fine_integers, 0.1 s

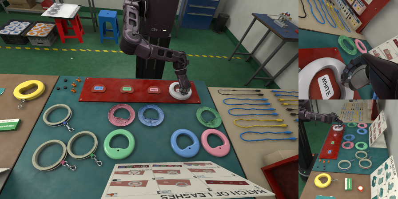R 442 137 51, 1 -3 -100, 87 50 -1, 12, tips 13 26 104, 20 51 105, 6 50 106, -8 34 50, -18 34 45. Base. Camera 992 -151 648, -63 11 -77, 6 99 10
44175,13683,5091,15645,26999,-286,1190,1306,2612,10422,2042,5139,10528,577,4984,10562,-836,3446,5022,-1784,3396,4550,0,0,0

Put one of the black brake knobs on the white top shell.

44181,13681,5104,15646,27000,-283,1296,1306,2412,10422,2042,5339,10528,577,5184,10562,-845,3459,5003,-1750,3400,4550,4,-5,1
